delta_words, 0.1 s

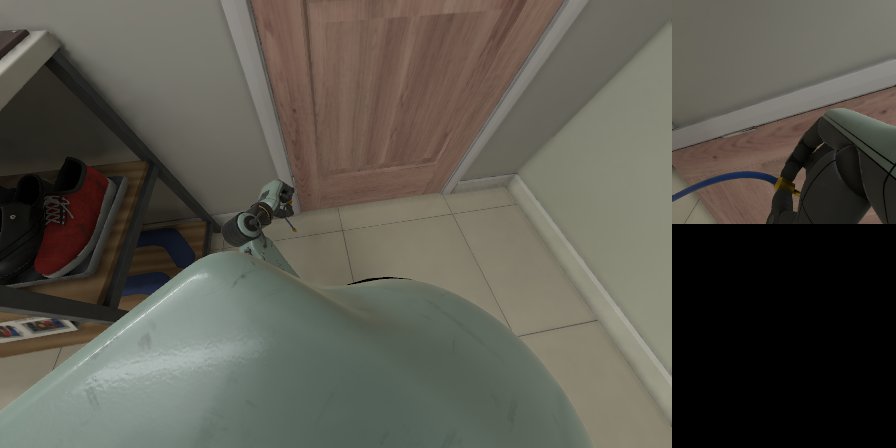R -155 637 451, 50 79 34, -23 -26 94, 3, tips 22 39 129, 24 68 130, 8 54 76, -14 52 67. Base. Head 43 60. Camera 1021, 0 87 50, 100 0 0

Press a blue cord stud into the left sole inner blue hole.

R close 3t501506498i501494497m500500501r500500500 B500500500
